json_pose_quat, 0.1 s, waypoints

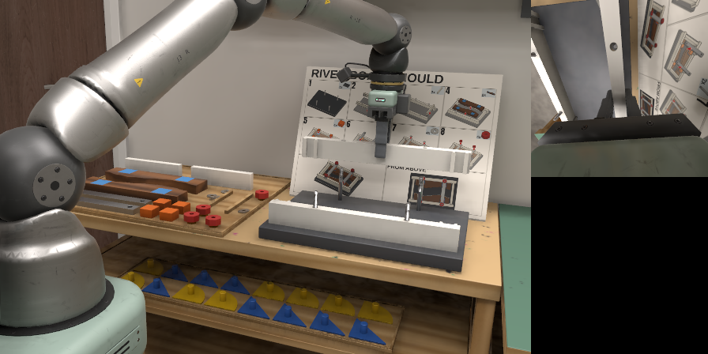R 635 -310 141, 0 0 -100, 100 -2 0, 20. Base. Camera -430 -472 375, 90 35 -27, 36 -93 2
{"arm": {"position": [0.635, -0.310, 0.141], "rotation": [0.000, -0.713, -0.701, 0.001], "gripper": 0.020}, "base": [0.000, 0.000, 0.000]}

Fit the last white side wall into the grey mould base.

{"arm": {"position": [0.635, -0.309, 0.142], "rotation": [-0.003, -0.709, -0.705, 0.000], "gripper": 0.000}}
